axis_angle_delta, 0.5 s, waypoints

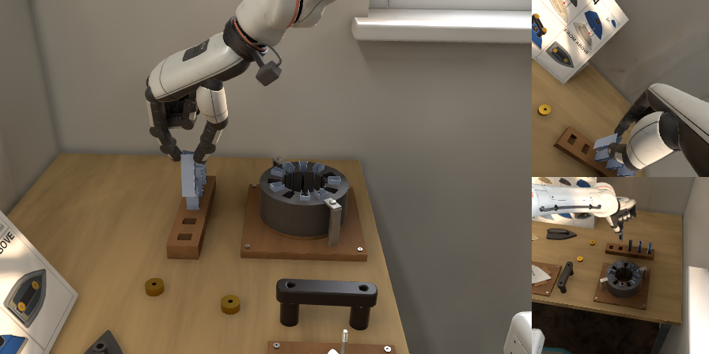R 608 -375 157, 4 -22 -98, 99 -14 8, 4, tips 21 47 177, 22 83 178, 9 62 95, -14 58 84, -30 58 76. Base. Camera 551 370 518, -8 -87 -48, -100 8 1

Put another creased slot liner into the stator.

position: -3.5 -0.5 2.8; rotation: 0.11 0.05 -0.99 20.9; gripper: 0.0; thumb: 0.1 0.7 -0.1; index: 0.1 -0.7 -0.2; middle: 0.0 0.1 -0.5; ring: -0.1 0.2 -0.4; little: 0.0 0.1 -0.3
base: 0.0 0.0 0.0
